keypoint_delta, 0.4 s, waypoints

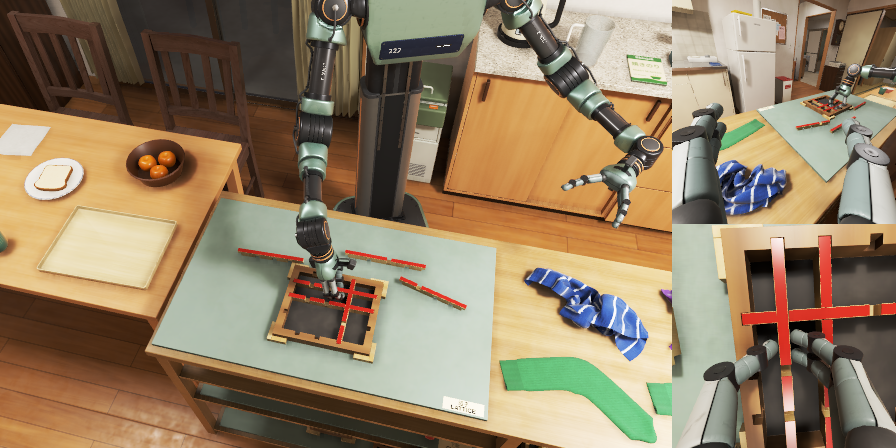R 8 1252 725, 27 95 -13, -25 -6 -97, 13, tips 0 -15 145, 12 15 147, -12 14 146. L 652 1008 834, -75 11 -65, -66 -1 75, 126, tips 0 75 145, 12 -74 147, -12 -74 147. Base. Camera 1290, 0 80 61, 100 0 0

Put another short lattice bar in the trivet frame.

R499492500502501504500500495t500498500i500502500m500504500 L500500500499500500499500500 B500500500
